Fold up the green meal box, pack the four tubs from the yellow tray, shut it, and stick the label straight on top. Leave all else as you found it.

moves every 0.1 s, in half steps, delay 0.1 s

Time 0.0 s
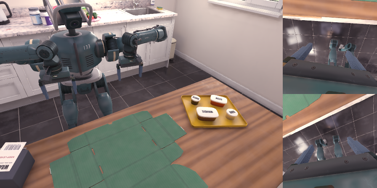C537 R414621405499600501407500465110e340576406 L491624453500600499407500464110e533581514

hold
R500494500 L500494500
R500482500e500482500 L500482500e500482500
R500464500e500464500 L500464500e500464500
R500450500e500452500 L500450500e500452500
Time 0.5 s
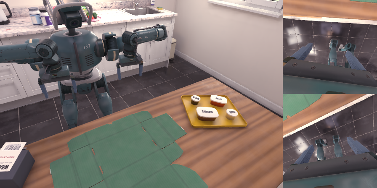C537 R414618405499600501407500465110e340575406 L491622453500600499407500464110e533580514

R500446500e502452501 L500446500e498452499
R500450500e502454501 L500450500e498454499
R500456500e500456500 L500456500e500458500
R500460500e500458500 L500460500e500458500
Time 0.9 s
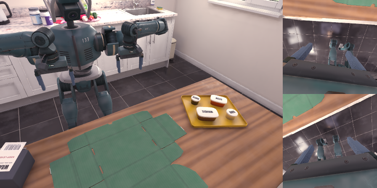C537 R414608405499600501407500464110e340565406 L491611453500600499407500464110e533570514

R500468500e498462499 L500470500e502462501
Re500476497 L500484500e502474501
hold
R500502500
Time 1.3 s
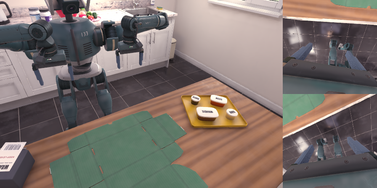C537 R414602405499600501406500465110e340557406 L491606453500600499407500464110e533563514

hold
hold
hold
B504504506
B511512516
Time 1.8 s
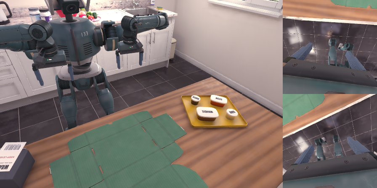C537 R414603405499600501406500465110e340558406 L491606453500600499407500464110e533563514

B520521528
B526528537
B528531540
B527529538
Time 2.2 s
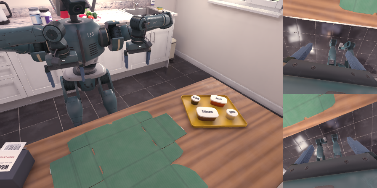C537 R430603403499600501409500458110e357558398 L504606456500600499409500458110e542563519

B522523532
B514515521
B505506509
hold
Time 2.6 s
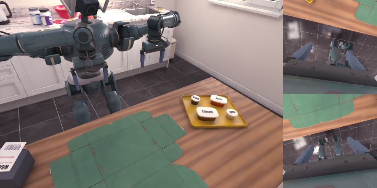C537 R454603401499600501414499450110e380558389 L521606461500600499414499450110e553563528

hold
hold
hold
hold
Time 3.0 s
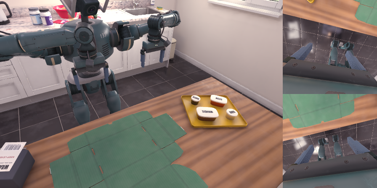C537 R453603401499600501414500450110e380558389 L521606461500600499414500449110e553563528

hold
E497502
E481511
E459524
E442533
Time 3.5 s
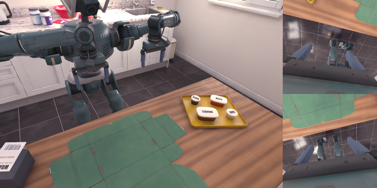C537 R453603401499600501414500450110e380558389 L521606461500600499414500449110e553563528

E446531
hold
hold
hold
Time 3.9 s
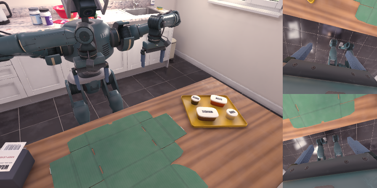C537 R453603401499600501414500450110e380558389 L521606461500600499414500449110e553563528

hold
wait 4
L501500494498502499500
L505500484494506499500
L507500472490510497500
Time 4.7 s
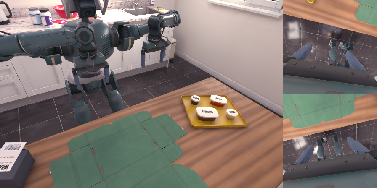C537 R453602401499600501414500450110e380558389 L521606461500600499413500450110e553563528

L512500460485514494500
L515500446482518492500e497490485
L518498434478524487500e497486482
L522494423475528483500e497488477
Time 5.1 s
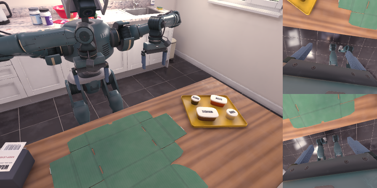C537 R453602401499600501414500450110e380557389 L524606453504599489409499459110e553562525

L524488412470534480500e496490475
L528484401469540474500e497490473
L528476393465548468500e497490470
L528470386465552461500e495488469
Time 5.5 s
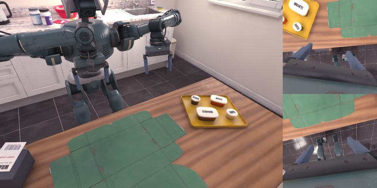C537 R453602401499600501414500450110e380558389 L529604435513594468402507481110e552559520

L525460380463558453500e493486465
L518452376464562444500e493488461
L509444375464566435500e492488458
L499438376465570426500e489488456
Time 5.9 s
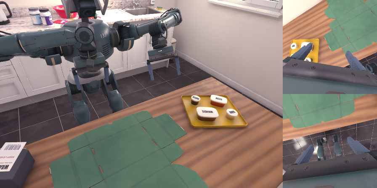C537 R453602401499600500414500450110e380557389 L534596411522576440409538515110e551557512

L483432379465576417500e487490455
L466432385468578409500e486492452
L449434393468578400500e484492449
L430444405469578391500
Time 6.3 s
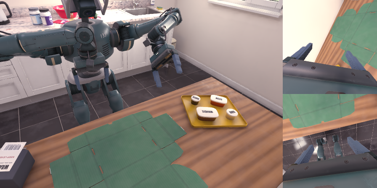C537 R453602401499600500414500450110e380558389 L531582386519546413460584536110e548554503

L411456419469580384500
L393472434469582379500
L382494451470582378500
L378518467468582377500
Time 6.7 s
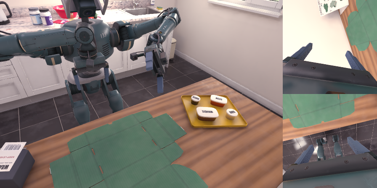C537 R453603401499600500414500450110e380557389 L514573369493521402551585514110e543552492

L377542483467584376500
L384566499466586377500
L395582517465590379500e473510451
L416584532467590390500e476512458
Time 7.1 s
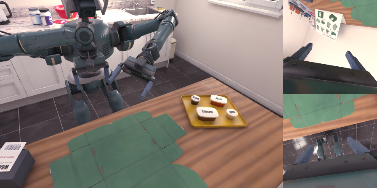C537 R453602401499600500414500450110e380557389 L489581364455524414589511456110e538554480

L442570543470588406500e483514469
L473558546476580423500e494522478
L498552547481574431500e500524484
L520556544486566434500e502526485
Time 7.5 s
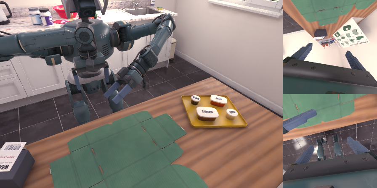C537 R453603401499600501414500450110e380558389 L476596371435548442534450420110e535557474

L538558541489560436500e501524487
L553556536494554439500e499524486
L565552531500550442500e498522487
L576546529503544444500e498520487
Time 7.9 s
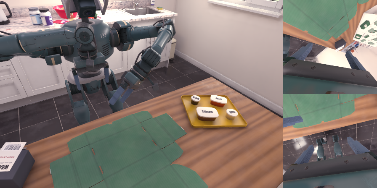C537 R453603401499600501414500450110e380558389 L483608380443574465471442424110e535562471

L580540526505538447500e499520490
L580532526509532454500e500518493
L576526524511528458500e498516492
L575518523512524463500e498514492
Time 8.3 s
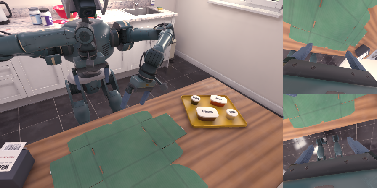C537 R453603401499600501414500450110e380558389 L499616386467592481433463436110e535566469

L567514521512520468500e498514492
L561510519512516472500e499512495
L552506519512512477500e499510495
L544504517511508481500e499508497
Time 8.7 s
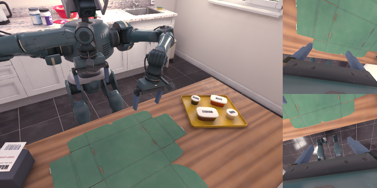C537 R453603401499600501414500450110e380558389 L513619390488599492418486445110e535569467

L532500512508506486500e499506497
L523500509506504490500e499506497
L513500505504502493500
L506500501
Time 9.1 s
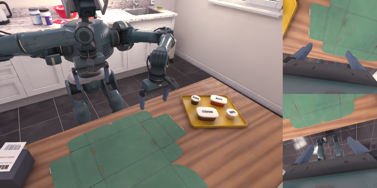C537 R453603401499600501414500450110e380557389 L521620393499600499414498449110e535571467

L502500501
hold
hold
R499504490500500500495 L500506500500500500497
R497510477500500500482 L500516500500502500489
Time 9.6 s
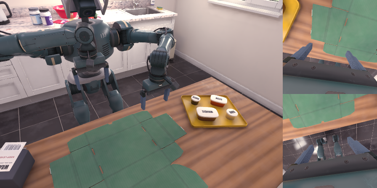C537 R453603401499600501414500450109e380557389 L521620393500600500414500449110e535571467

R493520461 L500528500
R492526447500500500481 L500534500500500500497
R491530437 L498530499
R490530434500500500479 L498520499500500500500
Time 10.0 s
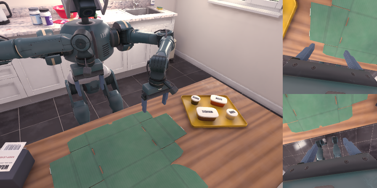C537 R452607392499600501414500450079e379561388 L521626393500600500414500449096e535573467

R490532431 L500510500
R490532431498500499479
R490532434
R490530434498500499479
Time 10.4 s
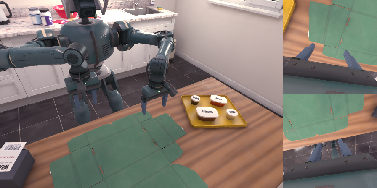C537 R450613378499600500414500449049e376566387 L521628393500600500414500449096e536574467

R490530431
R490532431500500500479
R490532431e506512497
R490532434498500499484
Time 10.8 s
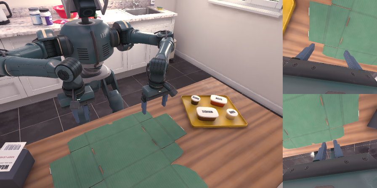C537 R448620364499600501414500449019e376570386 L521627393500600500414500449096e536574467

R492528435
R492528439498500499491
R494522455
R497514470
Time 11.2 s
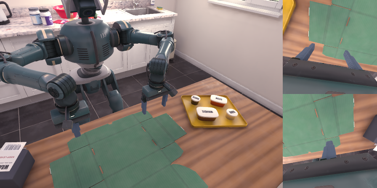C537 R446626351500600500414500449000e378573385 L521627393500600500414500449096e536574467

R499506486
R499502495
hold
hold
R502516501 L500518500
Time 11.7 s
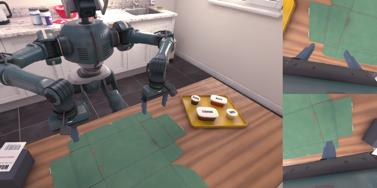C537 R445628349500600500414500449000e380574385 L521627393500600500414500449096e536574467

R503538499 L502538501
R503566499 L504566500
R504582500 L504582500
R503582499 L502582501
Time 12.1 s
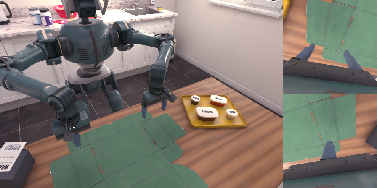C537 R446637349500600500414500449000e380577384 L522637393500600500414500449096e536578467

R503568499 L502566501
R503550499 L500550500
R503538499 L500538500
R500526500 L500526500
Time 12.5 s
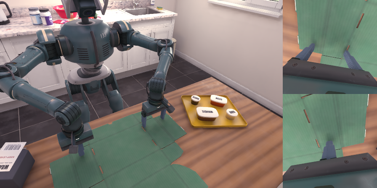C537 R446650349500600500414500449000e381584383 L522650394500600500414500449096e537585466

R500516500 L500518500
R500508500
hold
hold
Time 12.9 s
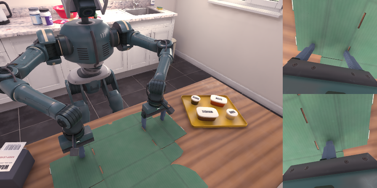C537 R446653349500600500414500449000e381586383 L522651394500600499414500449096e537586466

hold
hold
R499504497
hold
hold
R499508497
R499512497
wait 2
R499514497 L500516500
R500518500 L501516503
R499518513 L500516516
R500518532 L501516533
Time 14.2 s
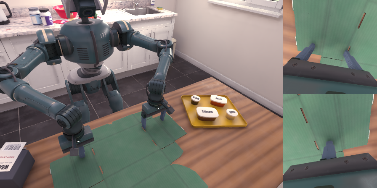C537 R446653349501600499414500449000e381586383 L522651394500600499414500449096e537586466

R497518556e478494501 L502518555
R498520573503502502500 L502518568504502500500e538496550
R497520580503502502500 L503518574
R498520582 L505518575504502500500
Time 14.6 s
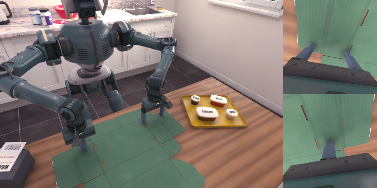C537 R446653359500600499413499450000e377584384 L522651403500600498413499450096e542585473

R499520581504502500500 L502518575504502500500
R499520581 L502518575
R496520581504502500500 L502518575506502501500
R496520581 L503518574506504501500
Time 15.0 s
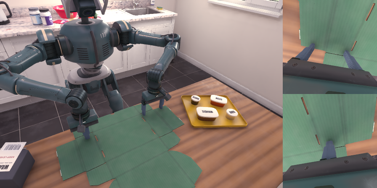C537 R446653373501600498413500451000e373582384 L522651416501600498413499451096e549584484

R497522568 L502518564
R496522554503500502500 L503518550
R498522536 L502518532
hold
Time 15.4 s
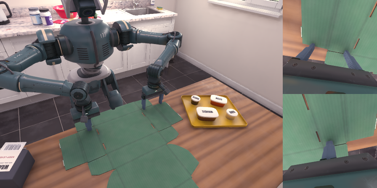C537 R445652384501600498412500452000e372582384 L522651426500600498412499453096e553584493

hold
L501518510
R497520512
R494520518 L497518517
R491520523 L494518522
R487522530 L490518529
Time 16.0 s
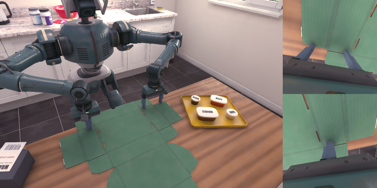C537 R445653385501600498412500452000e371582384 L522651427500600498412499453096e553584495

R483522532505502503500 L487518530
R484522530 L488518528
R487522522 L490518524
R490522517
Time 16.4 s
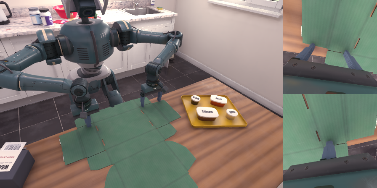C537 R443652389501600498412500453000e370582384 L521651431500600498412499453096e554584497

hold
hold
hold
R494510510503498502500 L496506507
R495498516502498501500 L494496503
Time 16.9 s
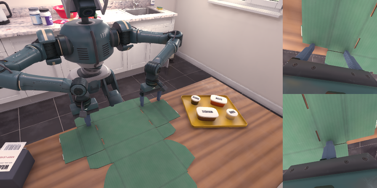C537 R443653390501600499412500453000e369582384 L520651432500600498412499453096e554584498

R501482533493500496500 L488482481
R511466553483500490500 L480472456e484482453
R519468581471500485500 L468476428e471482427
R524480605464500483500 L458490406e457488407
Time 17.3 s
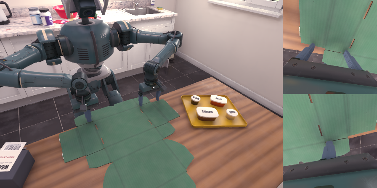C537 R443649396504600493412500453000e369580385 L518648428500600500412500453096e553582493

R527494611461500479500 L452498393e444498397
R530502606459500478500 L450500392
R534522585464500479500 L456508405
R535540558467500481500 L468516425
